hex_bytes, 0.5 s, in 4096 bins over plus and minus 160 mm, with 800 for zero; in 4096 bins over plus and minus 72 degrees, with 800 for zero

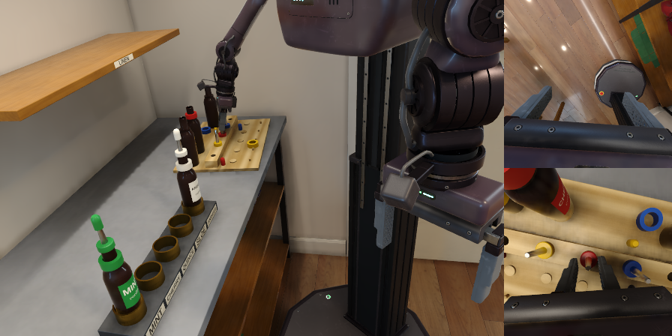R -179 556 1336, -24 97 -4, -16 0 99, 30. L 171 340 340, 0 100 0, -61 0 79, 110. Base. Camera 637, -6 49 87, 99 11 0

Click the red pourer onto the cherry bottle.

7DA7FF8A9800800800B94800800800800800800000800800800
